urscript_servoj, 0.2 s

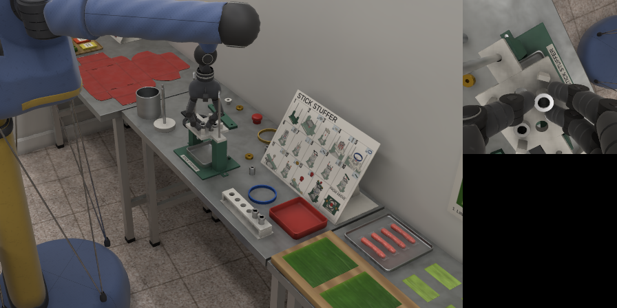R joints 97 46 -120 127 -67 -8 13, 559 -231 170, -3 1 -100, -90 43 3, 12, tips 0 -17 176, 15 18 178, -15 18 178. Torso joints 808. Base. Camera -200 -2009 1330, 36 75 -56, 90 -43 1
servoj([1.7012, 0.7969, -2.0882, 2.2104, -1.1708, -0.1471, 0.2293])
rq_move(235)
set_thumb([0.000, -0.017, 0.176])
set_index([0.015, 0.018, 0.178])
set_middle([-0.015, 0.018, 0.178])
set_torso([0.808])
set_base([0.000, 0.000, 0.0000])

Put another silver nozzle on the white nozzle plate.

servoj([1.6882, 0.7975, -2.0890, 2.2040, -1.1656, -0.1601, 0.2224])
rq_move(255)
set_thumb([0.000, -0.008, 0.173])
set_index([0.015, 0.013, 0.176])
set_middle([-0.015, 0.010, 0.176])
set_torso([0.814])
set_base([0.000, 0.000, -0.0002])
